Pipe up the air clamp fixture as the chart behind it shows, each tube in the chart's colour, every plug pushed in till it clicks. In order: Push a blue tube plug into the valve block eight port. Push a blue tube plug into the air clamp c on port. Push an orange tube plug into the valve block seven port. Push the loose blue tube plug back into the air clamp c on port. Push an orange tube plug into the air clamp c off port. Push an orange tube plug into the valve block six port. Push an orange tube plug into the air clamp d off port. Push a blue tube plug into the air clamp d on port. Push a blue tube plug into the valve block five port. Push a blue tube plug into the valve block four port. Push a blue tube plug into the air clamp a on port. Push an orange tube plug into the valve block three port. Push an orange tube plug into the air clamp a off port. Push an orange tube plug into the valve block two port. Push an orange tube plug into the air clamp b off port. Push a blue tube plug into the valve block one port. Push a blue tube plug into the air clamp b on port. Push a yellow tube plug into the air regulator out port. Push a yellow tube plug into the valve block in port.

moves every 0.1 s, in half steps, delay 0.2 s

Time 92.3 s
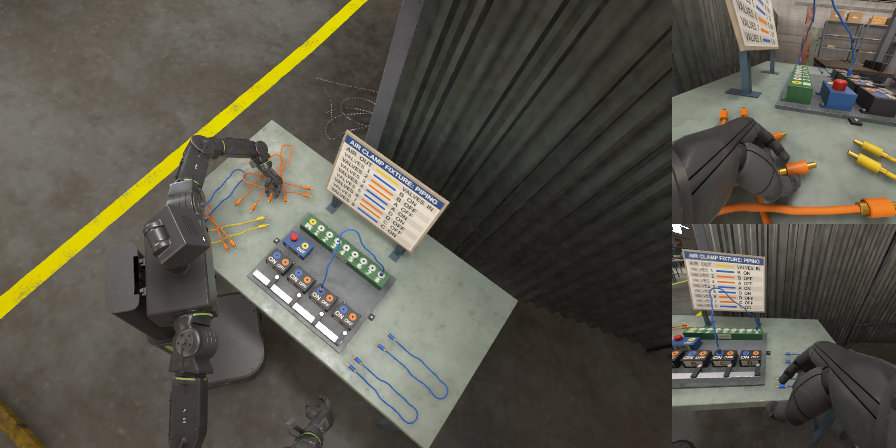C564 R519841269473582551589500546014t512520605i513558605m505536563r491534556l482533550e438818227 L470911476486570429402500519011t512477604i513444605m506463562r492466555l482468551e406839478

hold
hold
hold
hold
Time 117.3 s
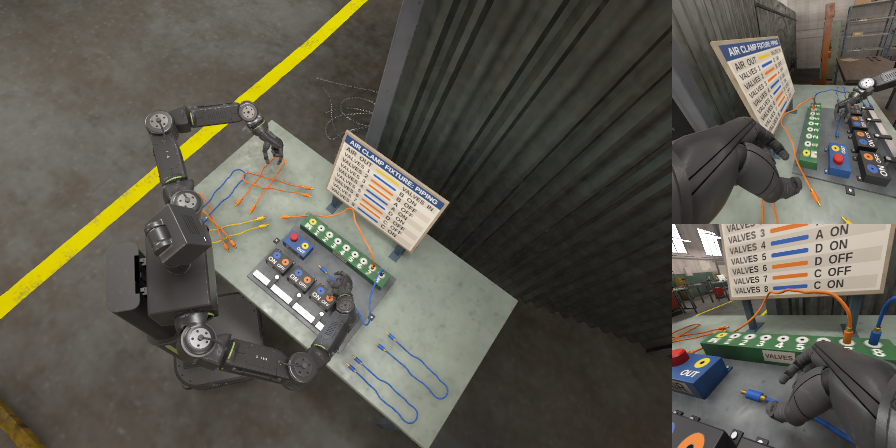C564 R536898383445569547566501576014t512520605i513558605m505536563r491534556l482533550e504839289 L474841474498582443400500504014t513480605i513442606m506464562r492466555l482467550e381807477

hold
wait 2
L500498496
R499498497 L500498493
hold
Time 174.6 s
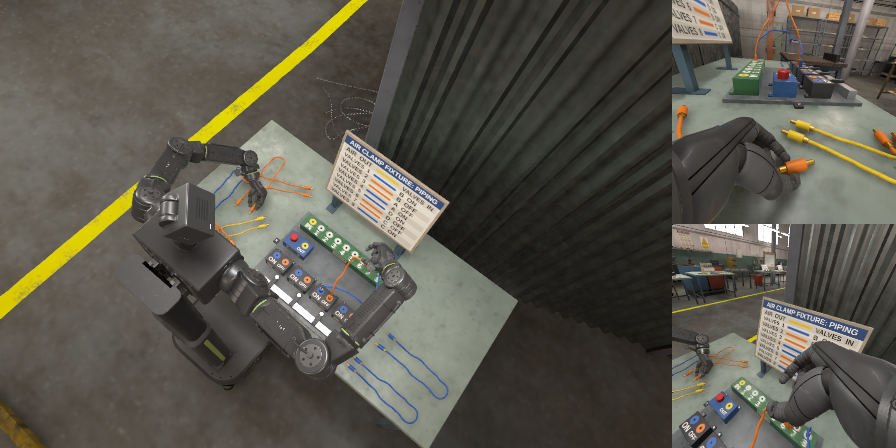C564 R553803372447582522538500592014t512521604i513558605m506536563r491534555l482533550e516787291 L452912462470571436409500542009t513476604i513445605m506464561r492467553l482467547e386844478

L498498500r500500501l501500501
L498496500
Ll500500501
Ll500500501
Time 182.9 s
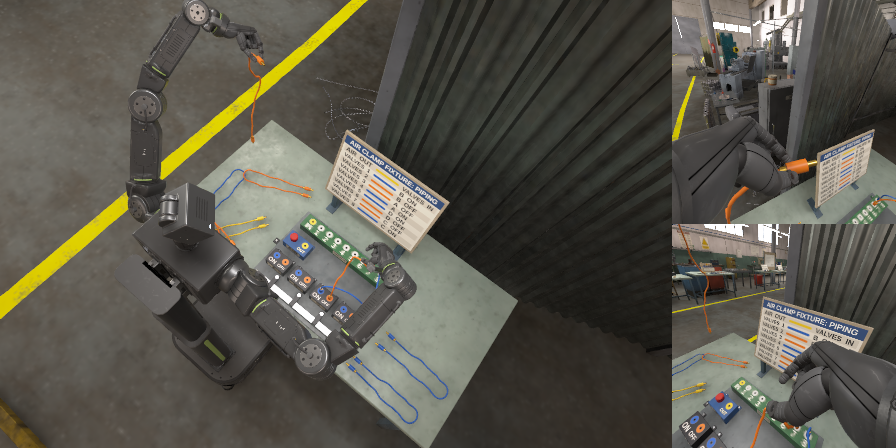C564 R553803372447582522538500592014t512521604i513558605m506536563r491534555l482533550e516786291 L464742501548571449427500432003t512472604i514451605m505462553r491464547l481465542e387756461

hold
hold
hold
hold
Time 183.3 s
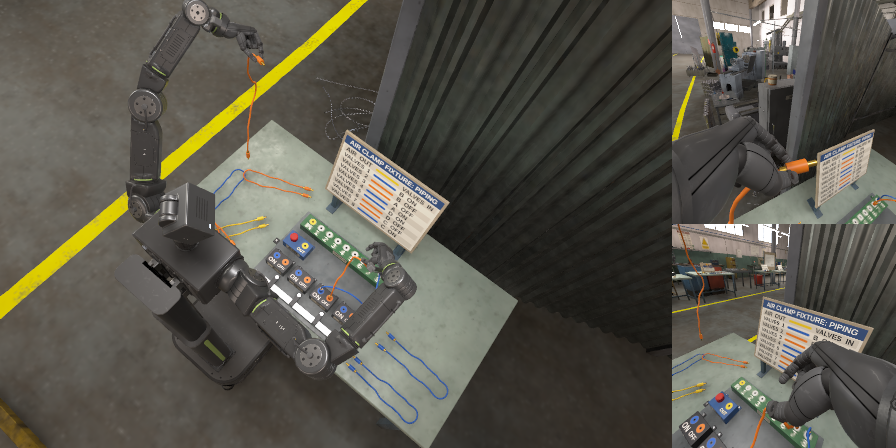C564 R553803372447582522538500592014t512521604i513558605m506536563r491534555l482533550e516786291 L464742501548571449427500432003t512472604i514451605m505462553r491464547l481465542e387756461

hold
hold
hold
hold
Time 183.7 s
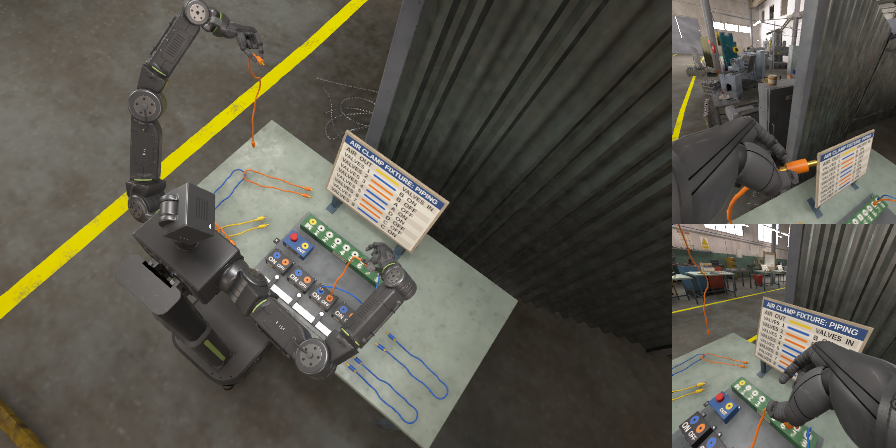C564 R553803372447582522538500592014t512521604i513558605m506536563r491534555l482533550e516786291 L464742501548571449427500432003t512472604i514451605m505462553r491464547l481465542e387756461

Lt504471487
hold
hold
hold
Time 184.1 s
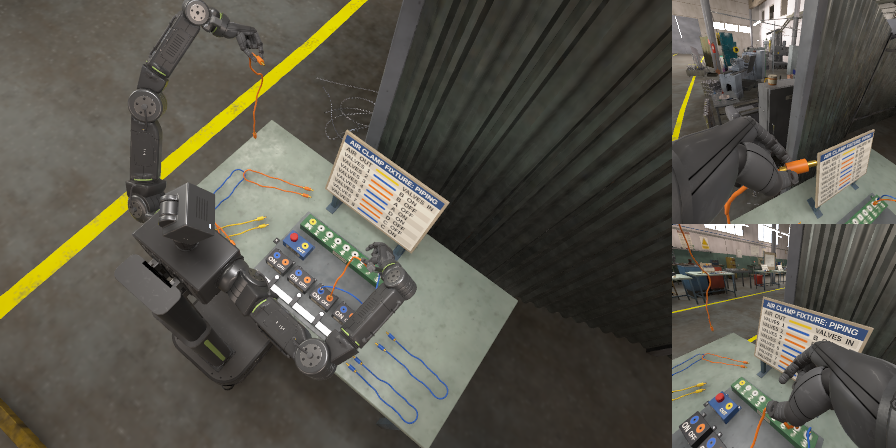C564 R553803372447582522538500592014t512521604i513558605m506536563r491534555l482533550e516786291 L464742501548571449427500432003t511472604i514451605m505462553r491464547l481465542e387756461

hold
hold
hold
hold
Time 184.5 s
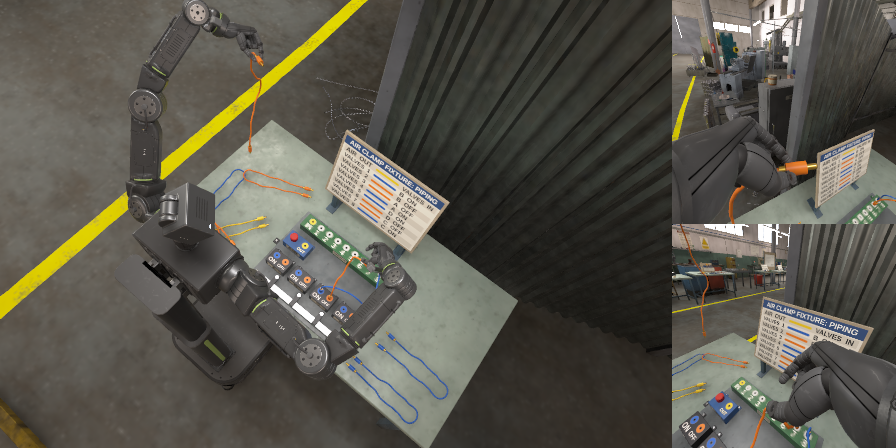C564 R553803372447582522538500592014t512521604i513558605m506536563r491534555l482533550e516786291 L464742501548571449427500432002t509471604i514451605m505462553r491464547l481465542e387756461

hold
hold
hold
hold
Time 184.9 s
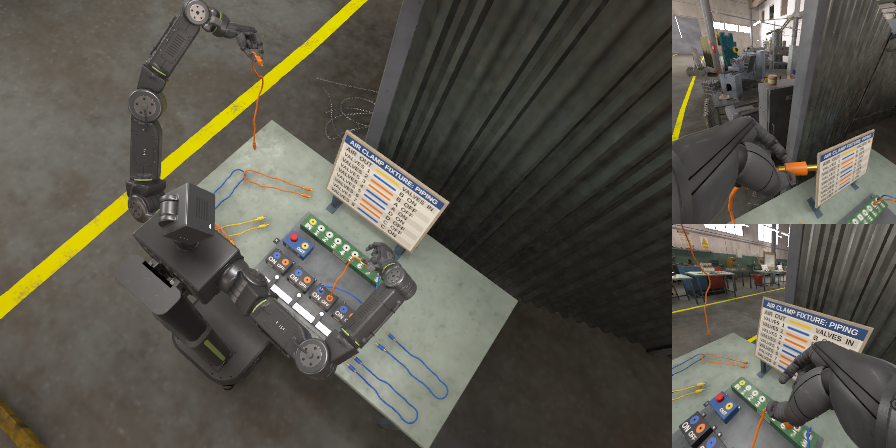C564 R553803372447582522538500592014t512521604i513558605m506536563r491534555l482533550e516786291 L464742501548571449427500432002t508471604i514451605m505462553r491464547l481465542e387756461

hold
hold
Lt509472487
hold
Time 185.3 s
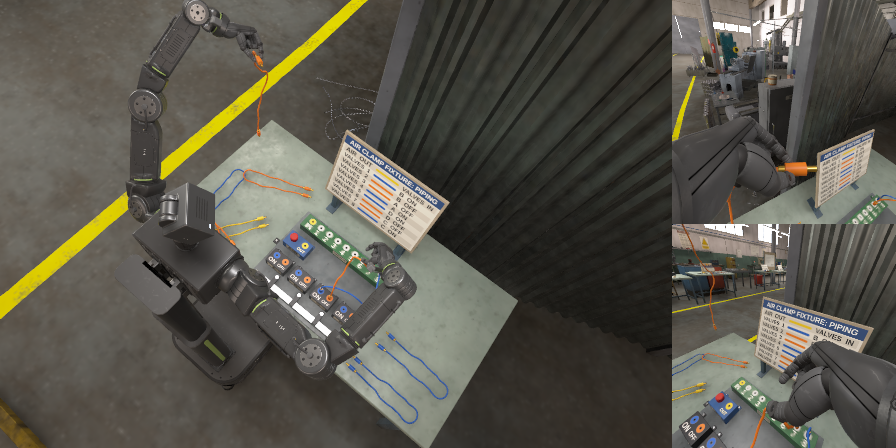C564 R553803372447582522538500592014t512521604i513558605m506536563r491534555l482533550e516786291 L464742501548571449427500432002t508471604i514451605m505462553r491464547l481465542e387756461

hold
hold
hold
hold
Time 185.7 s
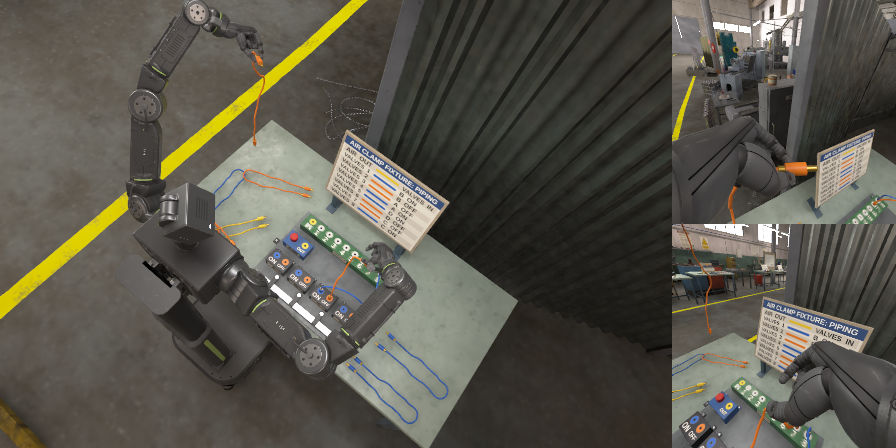C564 R553803372447582522538500592014t512521604i513558605m506536563r491534555l482533550e516786291 L464742501548571449427500432002t508471604i514451605m505462553r491464547l481465542e387756461

hold
hold
hold
hold
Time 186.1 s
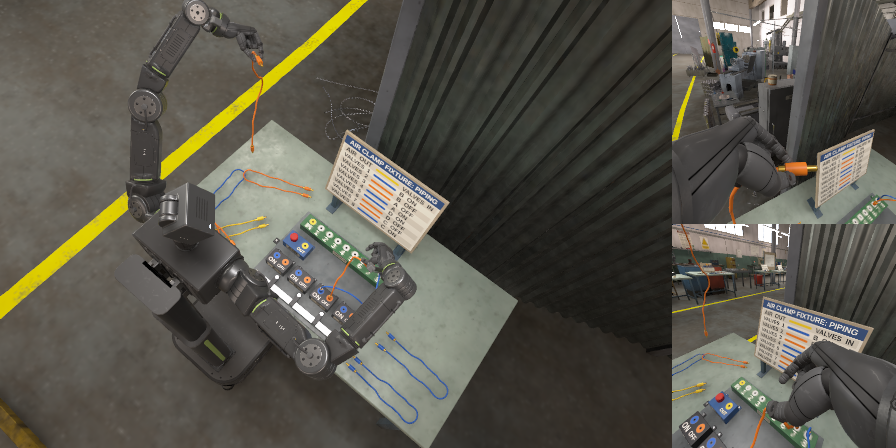C564 R553803372447582522538500592014t512521604i513558605m506536563r491534555l482533550e516786291 L464742501548571449427500432002t508471604i514451605m505462553r491464547l481465542e387756461

Lt510472487
hold
hold
hold
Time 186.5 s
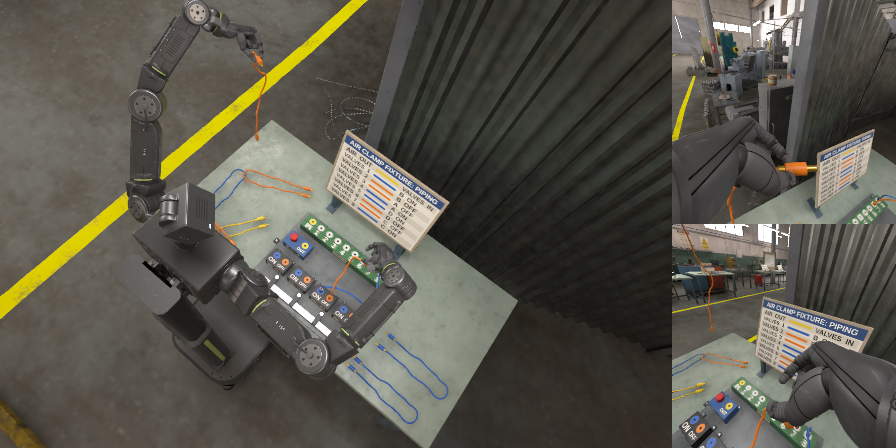C564 R553803372447582522538500592014t512521604i513558605m506536563r491534555l482533550e516786291 L464742501548571449427500432002t508471604i514451605m505462553r491464547l481465542e387756461

hold
hold
hold
hold
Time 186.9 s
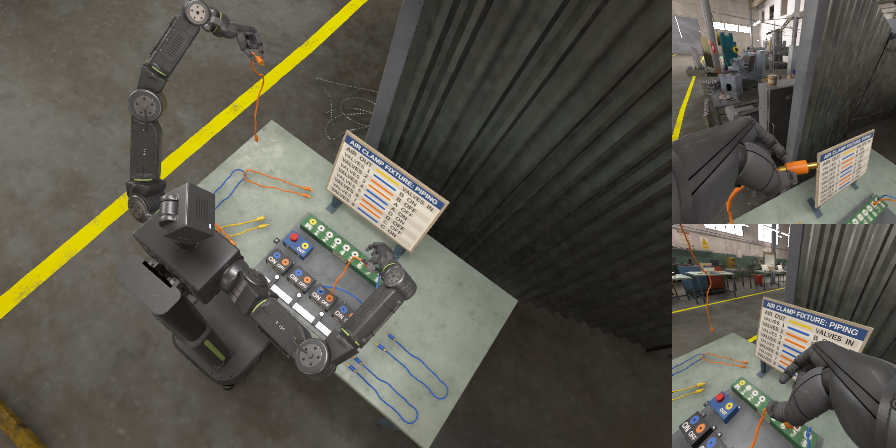C564 R553803372447582522538500592014t512521604i513558605m506536563r491534555l482533550e516786291 L464742501548571449427500432002t510472604i514451605m505462553r491464547l481465542e387756461

hold
hold
hold
hold
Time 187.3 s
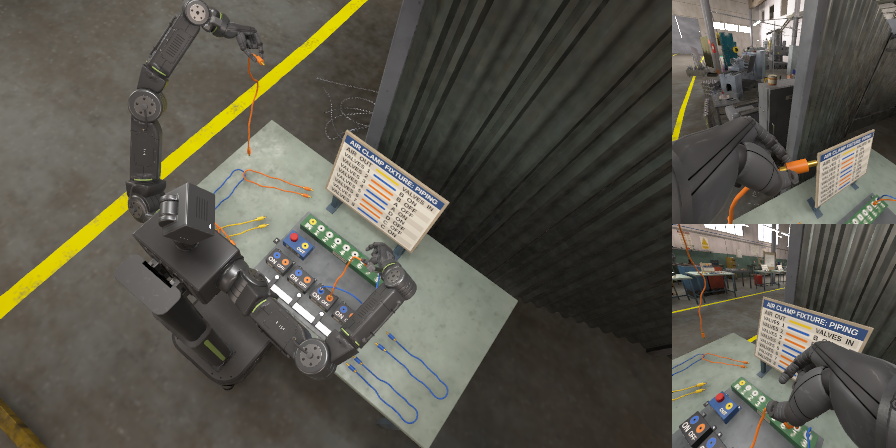C564 R553803372447582522538500592014t512521604i513558605m506536563r491534555l482533550e516786291 L464742501548571449427500432003t512472604i514451605m505462553r491464547l481465542e387756461

Lt504471487i504526487
hold
hold
hold
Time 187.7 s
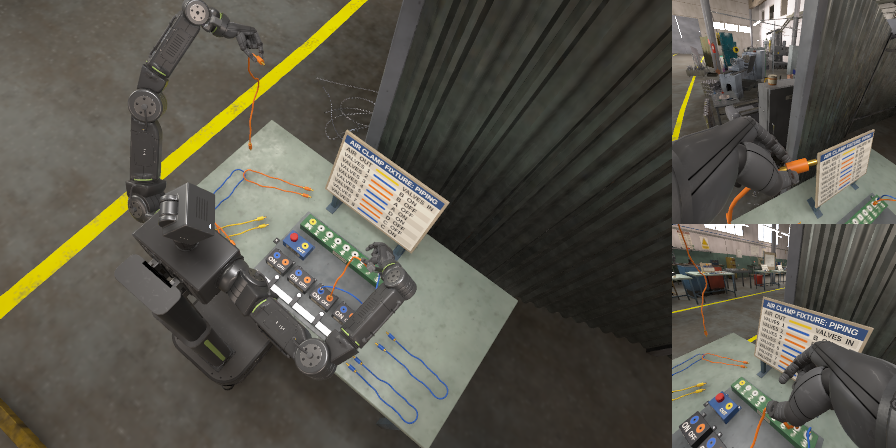C564 R553803372447582522538500592014t512521604i513558605m506536563r491534555l482533550e516786291 L464742501548571449427500432003t512472604i514451605m505462553r491464547l481465542e387756461

hold
Li505527486
hold
hold
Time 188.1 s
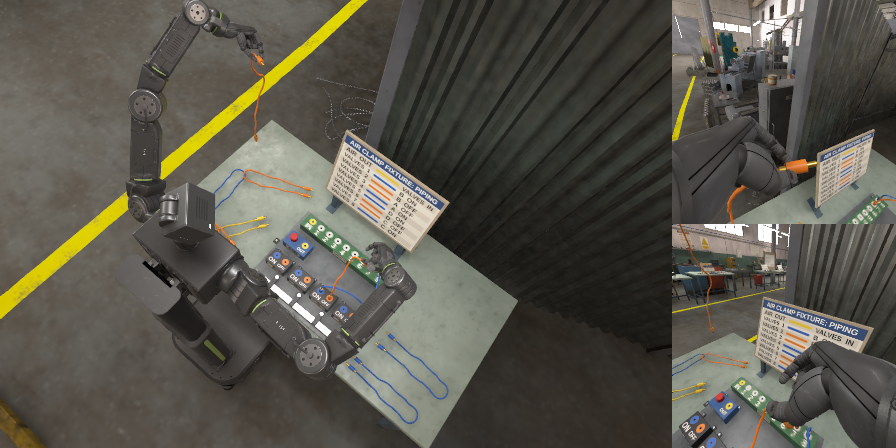C564 R553803372447582522538500592014t512521604i513558605m506536563r491534555l482533550e516786291 L464742501548571449427500432002t511471604i514451606m505462552r491464547l481465542e387756461

hold
hold
hold
hold
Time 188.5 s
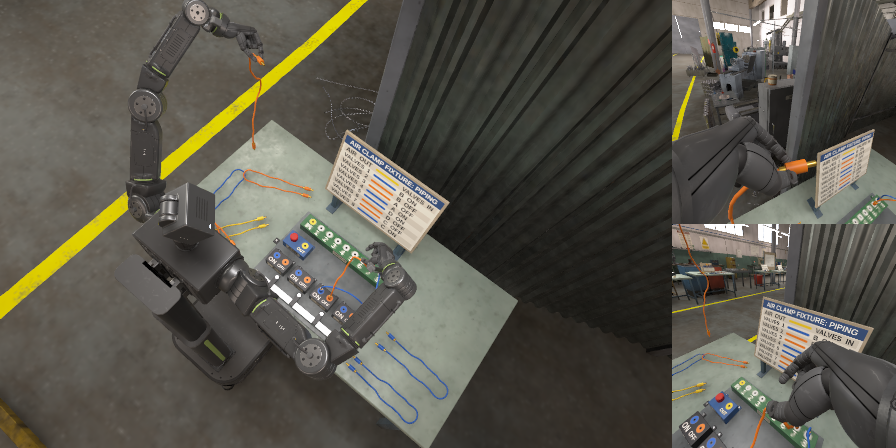C564 R553803372447582522538500592014t512521604i513558605m506536563r491534555l482533550e516786291 L464742501548571449427500432002t511471604i513451606m505462552r491464547l481465542e387756461

hold
hold
hold
hold
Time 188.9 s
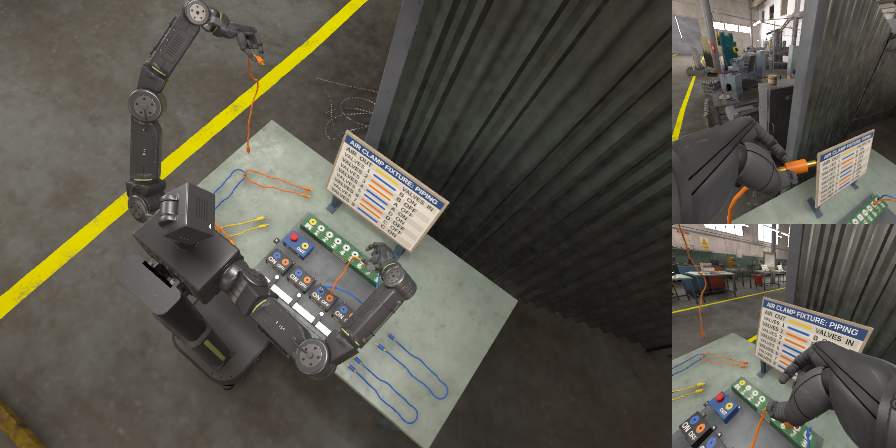C564 R553803372447582522538500592014t512521604i513558605m506536563r491534555l482533550e516786291 L464742501548571449427500432002t511471604i513451606m505462552r491464547l481465542e387756461

hold
Lt505472487i506527485
hold
hold
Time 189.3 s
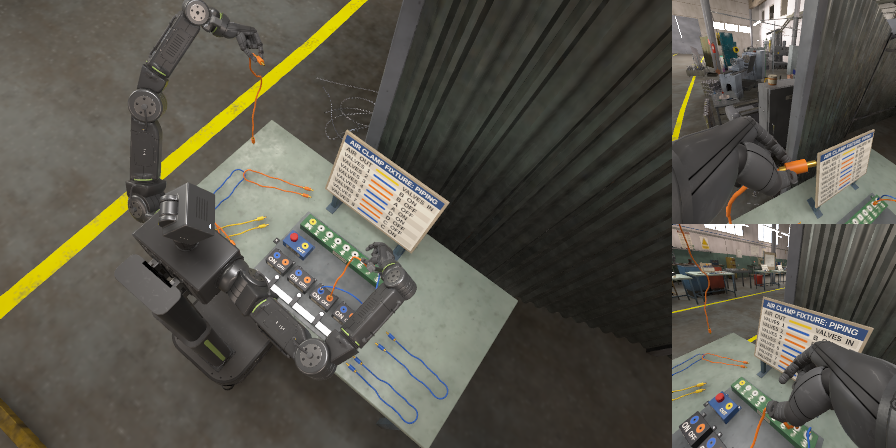C564 R553803372447582522538500592014t512521604i513558605m506536563r491534555l482533550e516786291 L464742501548571449427500432002t511471604i513451606m505462552r491464547l481465542e387756461

hold
hold
hold
hold
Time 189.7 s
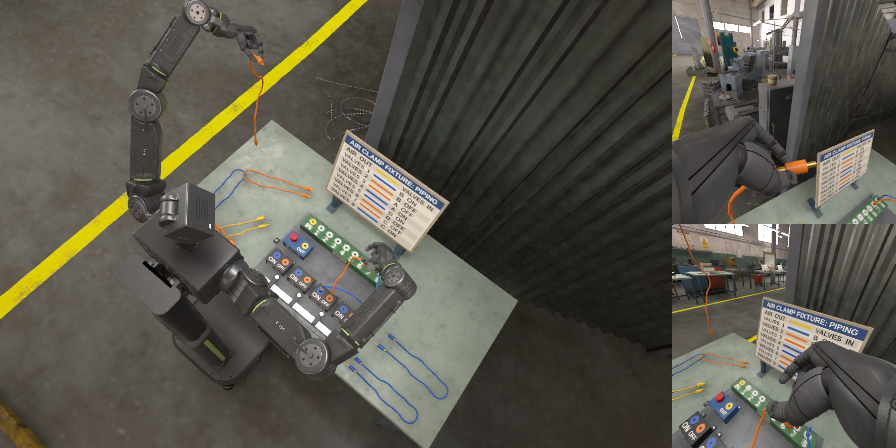C564 R553803372447582522538500592014t512521604i513558605m506536563r491534555l482533550e516786291 L464742501548571449427500432002t510471604i513451605m505462552r491464547l481465542e387756461

hold
hold
hold
hold
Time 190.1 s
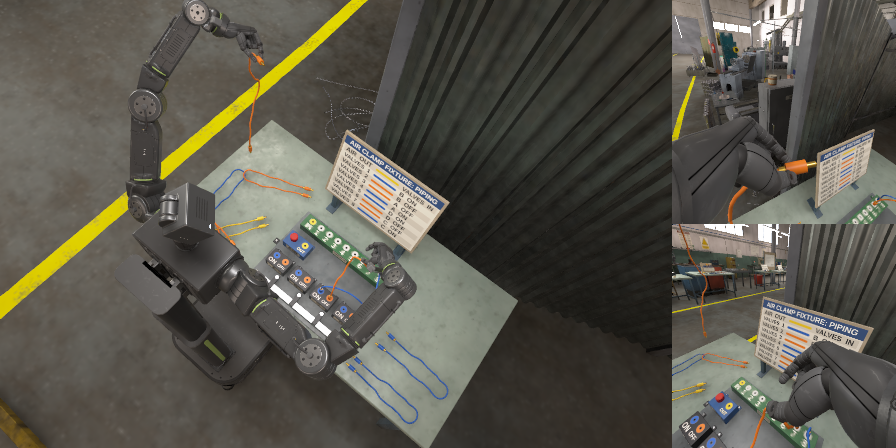C564 R553803372447582522538500592014t512521604i513558605m506536563r491534555l482533550e516786291 L464742501548571449427500432002t510471604i513451605m505462552r491464547l481465542e387756461

Lt504472487i505527486
hold
hold
hold
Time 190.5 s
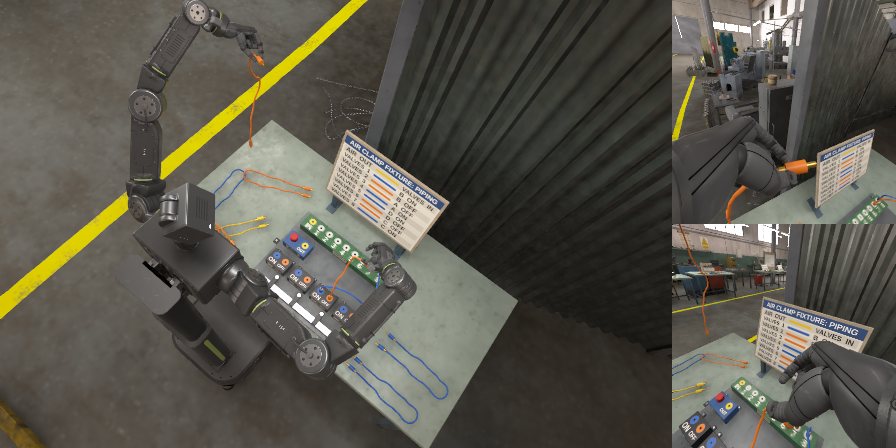C564 R553803372447582522538500592014t512521604i513558605m506536563r491534555l482533550e516786291 L464742501548571449427500432002t510471604i513451605m505462552r491464547l481465542e387756461

Lt510473488
hold
hold
Lt514473488
